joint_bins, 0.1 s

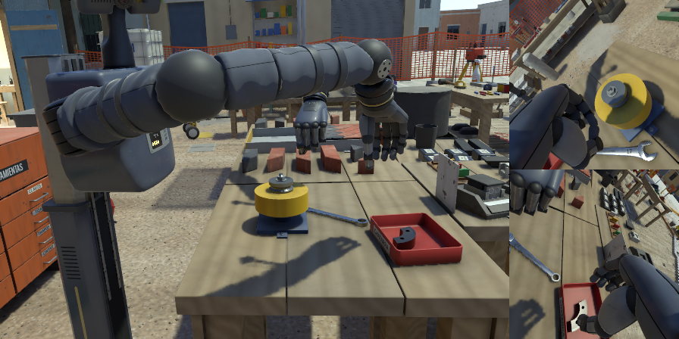R joints 106 34 -100 77 121 -58 -30, 617 -95 191, 0 2 -100, 40 92 2, 52, tips 15 13 124, 21 80 125, 4 80 125, -13 81 122, -27 83 110. L joints 94 41 -86 101 120 -65 -44, 471 62 154, -1 -5 -100, 16 99 -5, 0, tips 17 -39 106, 19 -51 107, 6 -43 72, -10 -40 64, -21 -39 58. Torso joints 644. Base. Camera 509 -911 415, -16 94 -29, 99 15 -5

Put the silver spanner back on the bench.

128 128 128 128 128 128 128 137 128 128 128 128 128 128 128 128 128 128 128 128 128 128 128 122 122 129 118 130 122 112 20 128 132 127 127 122 128 128 129 129 128 128 130 128 128 130 128 128 128 128
